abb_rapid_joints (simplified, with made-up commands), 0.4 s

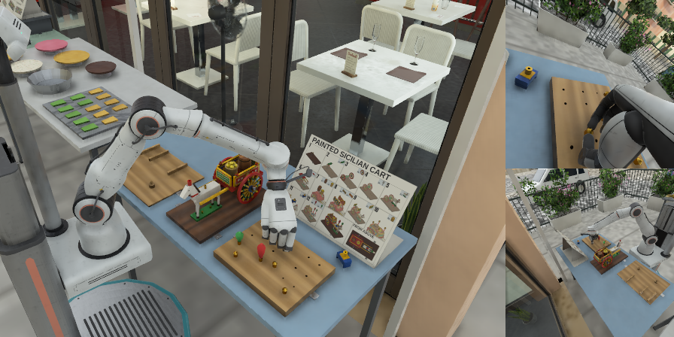R joints 28 28 91 -63 81 86, 523 -400 28, 1 1 -100, -50 -87 -1, 1, tips 24 49 154, 26 81 156, 9 62 96, -14 57 86, -30 57 77. Torso joints 386. Base. Camera -170 -1114 1048, 50 64 -59, 80 -59 3
MoveAbsJ [28.4,27.8,91.0,-62.9,80.5,86.5], v10, fine, tool0;
g_MoveTo 0.7;
Set_thumb [24.5,49.1,153.9];
Set_index [25.8,80.5,156.4];
Set_middle [9.5,61.6,96.1];
Set_ring [-13.6,57.4,85.7];
Set_little [-29.7,56.8,77.2];
Set_torso [386.3];
Set_base [0.0,0.0,0.0];

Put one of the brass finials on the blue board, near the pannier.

MoveAbsJ [28.3,26.9,90.0,-63.1,82.5,84.4], v40, fine, tool0;
g_MoveTo 0.0;
Set_thumb [25.4,56.5,150.7];
Set_index [27.2,73.5,152.8];
Set_middle [9.5,62.9,89.9];
Set_ring [-14.1,58.5,81.5];
Set_little [-30.2,58.6,72.5];
